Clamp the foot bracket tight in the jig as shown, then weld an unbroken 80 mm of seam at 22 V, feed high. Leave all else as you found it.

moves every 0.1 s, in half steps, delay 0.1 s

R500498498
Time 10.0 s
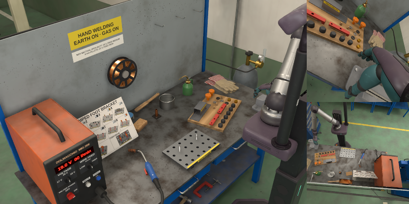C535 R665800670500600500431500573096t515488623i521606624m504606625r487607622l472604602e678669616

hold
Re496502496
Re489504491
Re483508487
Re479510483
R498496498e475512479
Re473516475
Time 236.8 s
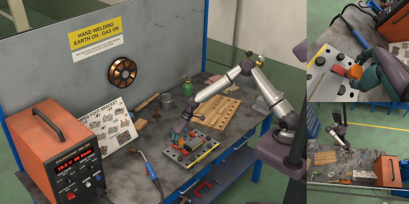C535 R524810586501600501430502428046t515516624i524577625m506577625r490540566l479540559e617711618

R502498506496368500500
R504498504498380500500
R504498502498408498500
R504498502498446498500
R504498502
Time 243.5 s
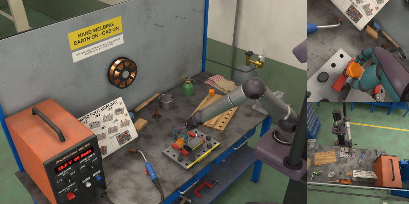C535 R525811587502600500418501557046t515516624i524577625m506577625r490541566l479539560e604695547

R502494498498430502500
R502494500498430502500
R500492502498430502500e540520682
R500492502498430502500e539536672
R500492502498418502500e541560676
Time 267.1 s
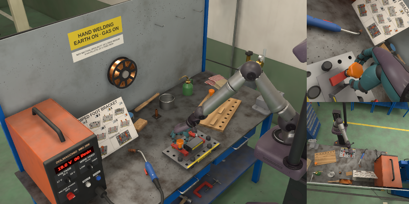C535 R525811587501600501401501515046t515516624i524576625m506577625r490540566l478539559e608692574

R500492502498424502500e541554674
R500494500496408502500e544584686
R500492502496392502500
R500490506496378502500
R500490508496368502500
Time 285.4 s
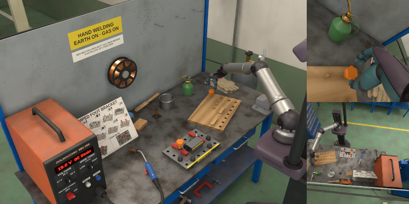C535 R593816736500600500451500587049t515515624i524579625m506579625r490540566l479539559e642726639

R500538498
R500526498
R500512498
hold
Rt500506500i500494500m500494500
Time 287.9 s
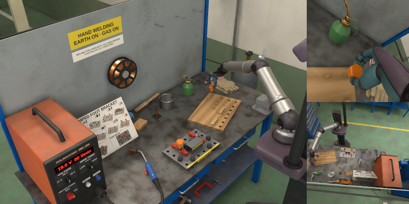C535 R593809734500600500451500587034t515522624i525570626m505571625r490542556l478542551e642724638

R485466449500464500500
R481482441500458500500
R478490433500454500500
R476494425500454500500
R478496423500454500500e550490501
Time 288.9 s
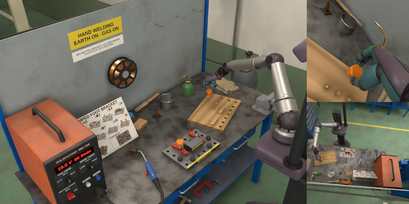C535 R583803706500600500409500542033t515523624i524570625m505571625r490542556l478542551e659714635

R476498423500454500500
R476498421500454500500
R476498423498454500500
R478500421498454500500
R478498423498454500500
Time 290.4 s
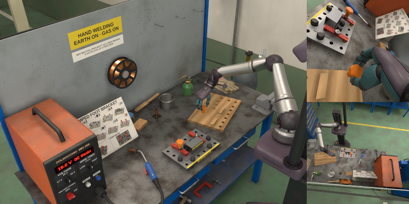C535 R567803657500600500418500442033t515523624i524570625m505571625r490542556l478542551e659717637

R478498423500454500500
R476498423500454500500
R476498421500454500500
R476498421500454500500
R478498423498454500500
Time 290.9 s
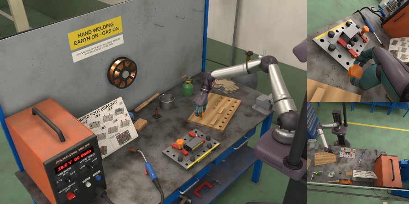C535 R561803640500600500442500418033t515523624i524570625m505571625r490542556l478542551e652718637

R476498423498454500500
R476500423498454500500
R478500425500454500500
R478500429500456500500
R483500437500458500500
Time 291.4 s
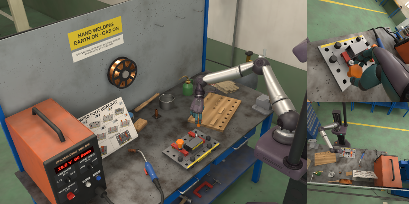C535 R556803624500600500474500403033t515523624i524570625m505571625r490542556l478542551e641720636

R485502449500460500500
R490506458500468500500t502535487m501482493
R490514462
R492516470
hold
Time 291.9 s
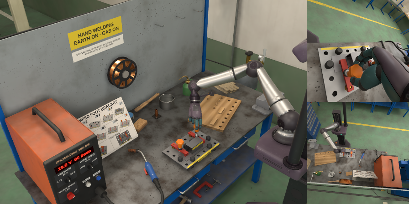C535 R552805613500600500497500400033t515523624i525570625m506572625r490542556l478542551e632723634

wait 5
R504498500
hold
hold
hold
R504504498
R504506498
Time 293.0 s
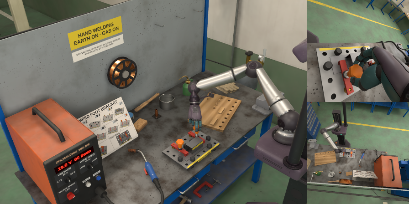C535 R552806612500600500497500400033t514523624i525570625m506572625r490542556l478542551e631724634

R504508498
hold
R504506498
R504508500t504535487i496481494
R504510500
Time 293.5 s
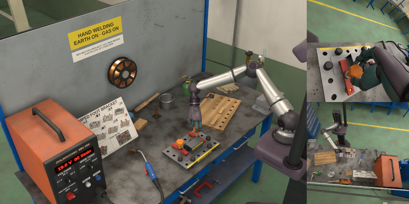C535 R552807612500600500497500400033t514523624i525570625m506572625r490542556l478542551e631724634

R502510500
hold
hold
R502504500500516500500
R502504500500536500500e530492508
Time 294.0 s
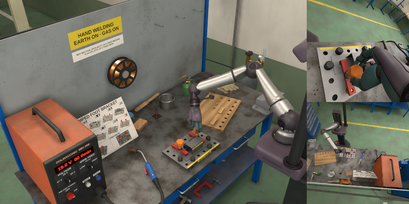C535 R552809612500600500497500400033t515522624i524569625m505571625r490542556l478542551e631725635

R502504500502574500500
R502504500502606500500
R502504500502628500500
R502504500500638502500
R502504500500640502500
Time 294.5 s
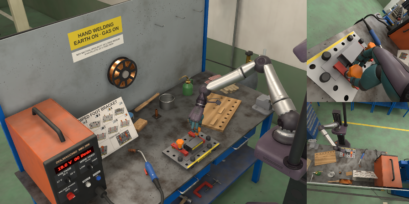C535 R552809611501600500437500422033t515522624i524569625m505571625r490542556l478542551e642716634

R504506500500638500500
R504506502500622500500
R504506502502602500500
R506506502502586500500
R506506504502576500500
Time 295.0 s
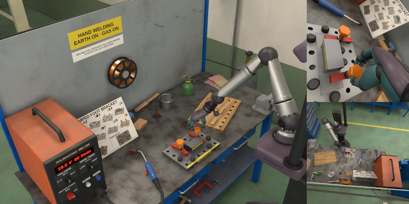C535 R552809611500600499400500502033t515522624i524569625m505571624r490542556l478542551e639693612

R506504504502566500500
R508506504502560498500
R508506504500554498500
R508506502500552498500
R510506501500552498500
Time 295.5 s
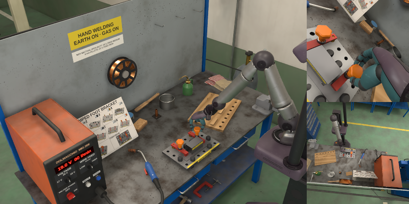C535 R551809611500600499411500546033t515522624i524570625m505571624r490542556l478542551e624684585

R510506501502552498500
R510508501502552498500
R510508501500550498500
R510506501500550498500
R508506502500550498500
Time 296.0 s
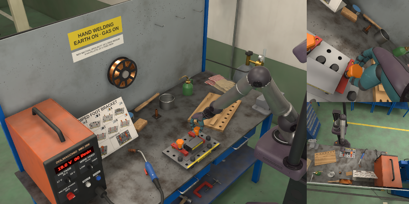C535 R552809612499600499435500576033t517522624i524570625m506571624r490542556l478542551e612688555

R508506500500554498500e447610335
R508506502500570498500t500535487m501484495e447648333
R508504500500586498500e450678342
R508504500502602498500
R508504500502618498500
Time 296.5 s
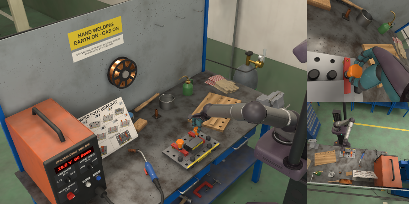C535 R551809612499600499478501598034t517522624i524570625m506571624r490542556l478542551e600713520

R508504500500632498500
R508504500500640498500t499535487i497481495
R508504500500634496500e435586567
R508504498498622496500e442556581
R510504497498594498500
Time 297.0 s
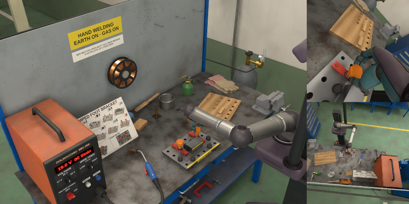C535 R551809612499600501567500574034t515522624i524570625m507571625r490542556l478542551e588743516

R508504498498556498500
hold
R508504496
hold
R508504496498502500500
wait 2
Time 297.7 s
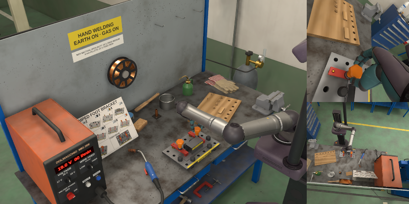C535 R552809612500600501587499548034t515521624i524569625m507571625r490542556l478542551e583747526

Rt502530491i498486496m500487496
Rt500512498i499495499m500495499
Rt500499500i500501500m500501500
Rt500497500i499503500m500503500
R504504498498500500500t499496499i500505500m500505500
Rt499495499i499507500m500507500r500498503l500500502
Rt500497500i500505500m499503500r500498506l501498505
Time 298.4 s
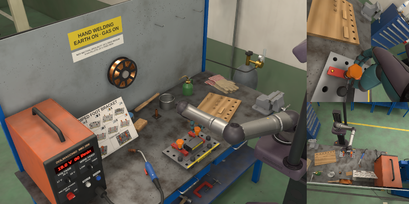C535 R552810612500600500588500548041t515517624i524573625m507574625r490542556l478542551e583748526

Rt500500501r500498506l501497506
R504498500500498500500r500500503l500499503
R504496502500486500500t500502500r500500502l500500502
R504496504500466500500r500500502l500500502
R502496502500430502500
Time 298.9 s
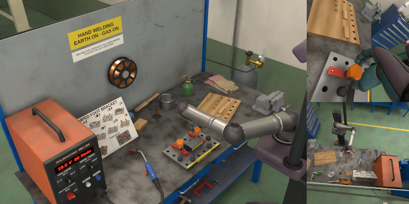C535 R552810612500600500587500550047t515515625i524577625m506577625r490540563l478540557e583747526

R502498500500396502500r500500502e548470423
R502498498500374502500r500500502l501500501
R504498500502366500500
R504496500502370500500l501499501
R506498500502378502500
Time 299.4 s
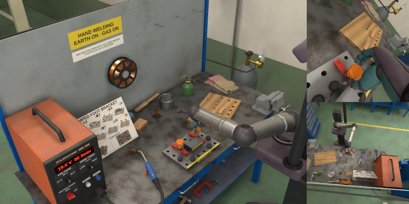C535 R552810612500600498531502595046t515516624i524577625m506577625r490540566l479540559e592738513

R504498500502392502500
R504498502504414502500
R502498500504430502500
R504498498502440502500e545384638
R504498498500444502500
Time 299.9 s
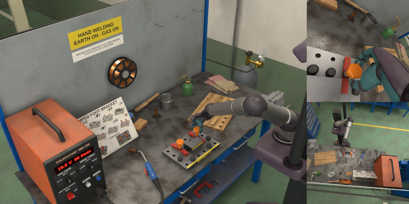C535 R552810612501600499457501590046t515516624i524577625m506577625r490540566l479539560e602704529

R504496500500446502500
R502494500500448502500
R500492500500450502500
R500492500500452502500
R500494498500454502500
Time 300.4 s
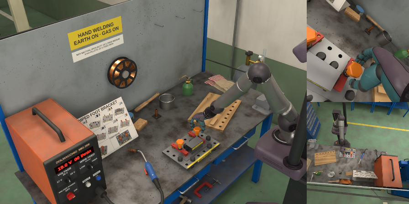C535 R553810612501600500425501566046t515516624i524577625m506577625r490540566l479539560e614686564

R500494500498454502500
R500496498498450502500
R500496500498444502500
R502498500498438502500
R502498500498436500500
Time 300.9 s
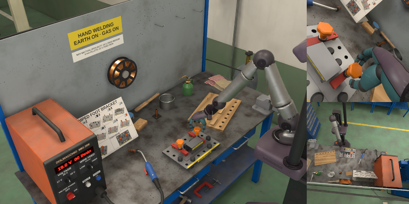C535 R552810612501600501406500534046t515516624i524577625m506577625r490540566l479539560e627685591

R502498500498428500500
R502500498498406500500e569574635
R504500500498384502500
R502498500496368502500
R504498502496362502500
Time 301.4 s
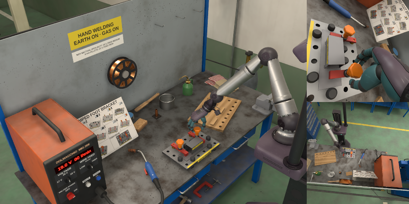C535 R552810612501600501404501473046t515516624i524577625m506577625r490540566l479539560e642697618

R504500500496360500500e464610572
R504502500498364498500
R504502496498378498500
R504504496498400496500
R506504496498438496500
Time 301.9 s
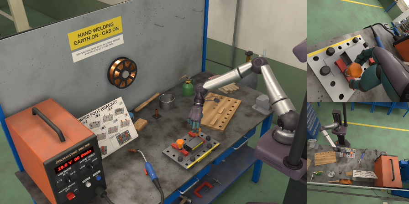C535 R552809613498600501471500404046t515516624i524578625m506577625r490540566l479539560e636718633

hold
hold
Rt500508500i500492500m500493500
Rt500512500i500488500m500489500
Rt500511500i500488500m500501500
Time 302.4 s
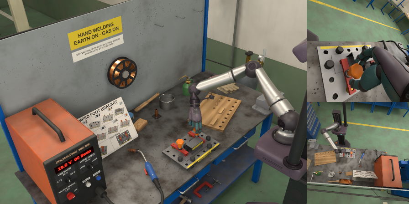C535 R552809612500600500497500400043t515518624i524576625m506576625r490540566l479539560e630723634

Rt501506499i499497499m500497499r500500499l500500499
R502500502t502520494i498492497m500491496r500500497l500500498
Rt503530489i497486495m500484494l500500497
R502498500500504500500t502522493i498488497m500488496r500500497l501500497
R502498500500518500500r500500497
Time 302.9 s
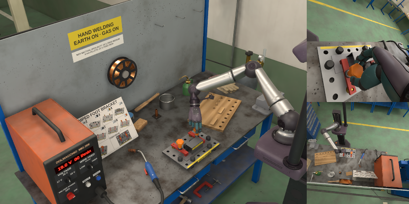C535 R552809612500600500497500400034t515524624i524572625m506574625r490540563l479539557e630723633

R502498500500542500500t502525492i498487497m499486496r500500497l501501498
R502498500502580500500t502527491i498486496r500500497l500500498
R502498500502612502500t501521494i498488497m500488497r500501497l500500498
R502498500502632502500t502525492i498487497m500487496r500501497l500500498
R502498502500638502500t502529490i498485496m500485495l500501498
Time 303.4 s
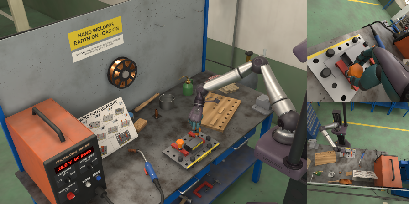C535 R552810612500600500450500413034t516523624i524572625m506574625r490540559l479539554e638716633

R502500502500640500500t502531489i498484496m499484495r500501498
R502500502500634500500l500501499
R502500504502618500500r500501499l500501499
R502500504502600502500m500484495r500501499l500501499
R502500504502588502500
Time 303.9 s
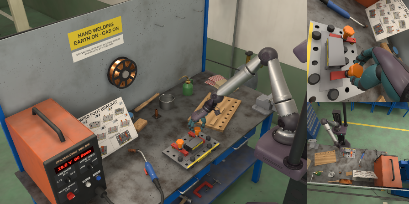C535 R552810611501600499400501492034t516524624i524571625m505573625r490541557l478541551e640695615

R502500506502574500500
R502500506502562500500r499501499
R504500506502554500500
R504500506502550500500
R504500506502548498500
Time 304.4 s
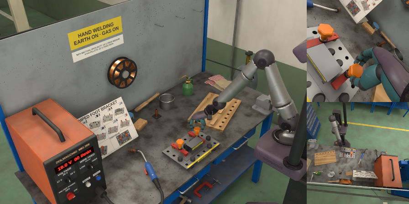C535 R552810611499600499411500546034t517524624i525572625m506573625r490542556l478541551e624685585

R504500506502548498500
R506502506502548498500t499530489m500485495r500501500
R506502506502546498500
R506502506502546498500
R506500506502546498500
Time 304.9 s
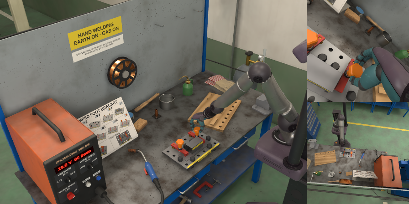C535 R552810612500600499430500571034t517523624i525571625m506573624r490543556l478541551e614687561

R506500506502544498500
R506500506502546498500e450606346
R506500506500560498500
R506500506502576498500t498532489e452672346
R506498504502590498500
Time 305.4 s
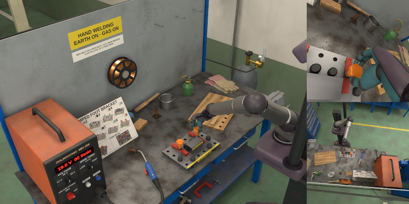C535 R552810612499600498462501593034t517522624i525570625m506572624r490543556l478541551e602705528

R506498504502608496500
R508500504500624496500
R510500503502636496500e441638519
R510500503502638496500e437600557
R510500501500626494500e438564581
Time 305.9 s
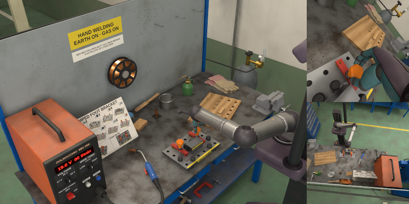C535 R551810612497600500545501589034t514522624i524569625m506572624r490543556l478541551e592740512

R510498501498606494500e448536585
R510498499498570494500
R510498499498536496500
Rt505533488i498488496m500486496
hold
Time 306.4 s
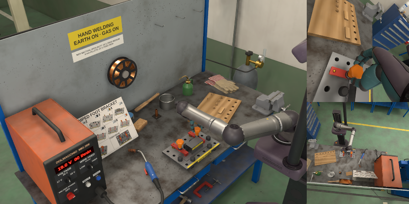C535 R551810613499600501587501549034t512522624i524569625m506572624r490543556l478541551e583749526

hold
Rt503526493i498490498m499489497
Rt501509498i499497499m500496499
Rt500499500i500501500m500501500
Rt500497500i500503500m500503500
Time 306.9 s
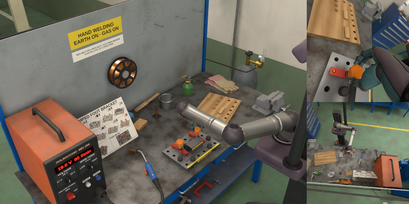C535 R551810613499600500588501548036t513521624i524570625m506572625r490543556l478541551e582749526

R508500498t499496500i500505500m500505500
Rt500496499i500506500m500505500r500498504l500500503
Rt501497499m500502500r500499503l500499503
Rt502500500r500498506l501498506
R502500500500496500500r500499504l501499503
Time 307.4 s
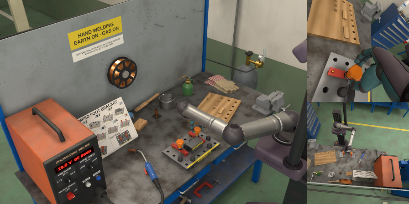C535 R552810612500600500588500548048t514515624i524576625m506578625r490542559l478541554e582749526

R502500500500484500500t501502501r500500504l500500503
R502498500500464500500r500500502l500500502
R502498500500428500500r500500502e531486442
R502498500500394500500r500500502
R504498498500372500500r500500502l501500501e562446417
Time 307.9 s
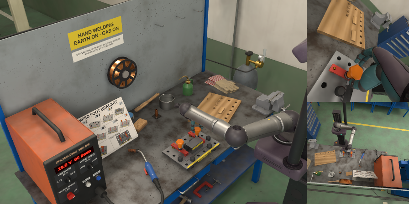C535 R552810613500600499571501570046t515516625i524577625m506578625r490541564l478540558e585748522

R504498498502364500500
R504496500502372502500r500499501
R504498502504384502500
R504498502502400502500
R504498500502418502500e537350592
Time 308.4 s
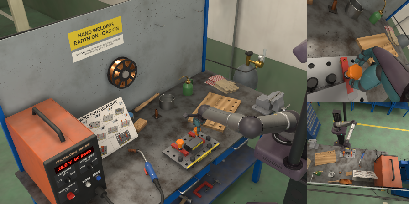C535 R552810612500600499486501599046t515516625i524577625m506577625r490540566l479540559e596727513

R504498500502434502500
R504498500502444502500
R504498500502448500500
R504496500500450500500
R502496500500452502500
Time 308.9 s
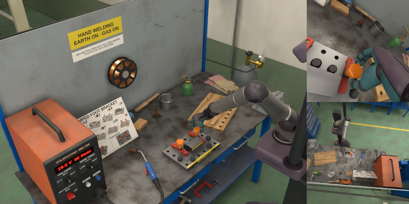C535 R552810613501600500442501581046t515517625i524577625m506577625r490540566l479540559e605697538

R500494500500454502500
R500492500500454502500
R500494496500454502500
R500494498500456502500
R500494498498456502500
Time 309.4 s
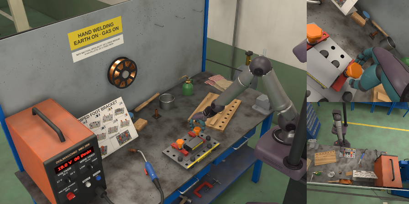C535 R552810613501600500417501556046t515517625i524577625m506577625r490540566l479540559e618685572

R502496498498450502500
R502498500498444502500
R504498500498438502500
R502498500498434500500
R502498498498420500500
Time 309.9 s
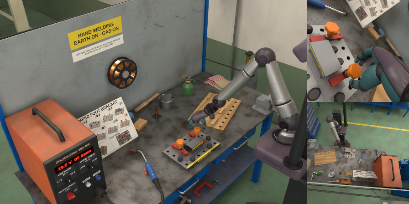C535 R552810612500600501402500519046t515517625i524577625m506577625r490540566l479540559e631687598

R502500498498396500500e569582639
R504498502498376502500
R504498502496364502500
R504498502496362500500
R504502500498360500500e451606563
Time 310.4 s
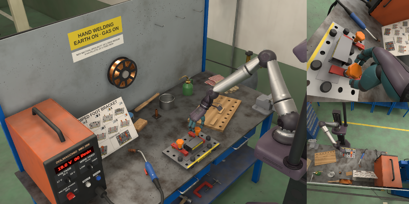C535 R552809612500600501420500440046t515517625i524577625m506577625r490540566l479540559e643703625

R504502500498368498500
R504502498498382498500
R504502498498412496500
R504502496498448496500i499499501
hold
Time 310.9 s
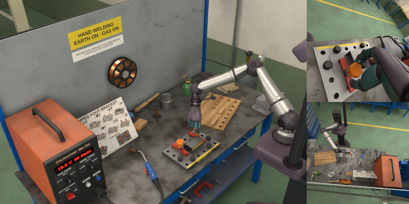C535 R552809613499600500493500400046t515517625i524577625m506578625r490540566l479540559e632721633

hold
Rt500512500i500488500m500489501
Ri500487500
Rt500502500i500498499m500500499
Rt501512497i499494498m500497497r500500498l500500499
